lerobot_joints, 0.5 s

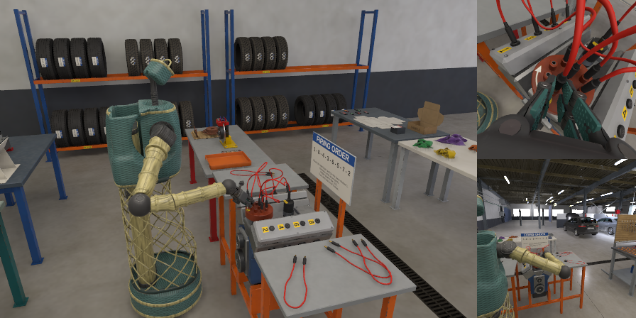R joints 133 121 38 125 -101 -48 -22, 524 -520 116, 63 34 -70, 49 -87 2, 15. Torso joints 828. Base. Camera -29 -2282 1128, 25 90 -37, 96 -27 -1
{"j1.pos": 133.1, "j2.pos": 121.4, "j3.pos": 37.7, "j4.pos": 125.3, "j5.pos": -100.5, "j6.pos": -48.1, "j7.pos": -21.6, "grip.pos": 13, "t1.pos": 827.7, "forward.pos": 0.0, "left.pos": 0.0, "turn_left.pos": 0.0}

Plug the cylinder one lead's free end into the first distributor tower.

{"j1.pos": 133.0, "j2.pos": 121.4, "j3.pos": 37.2, "j4.pos": 124.9, "j5.pos": -100.4, "j6.pos": -47.7, "j7.pos": -22.0, "grip.pos": 0, "t1.pos": 827.4, "forward.pos": 0.0, "left.pos": 0.0, "turn_left.pos": 0.0}
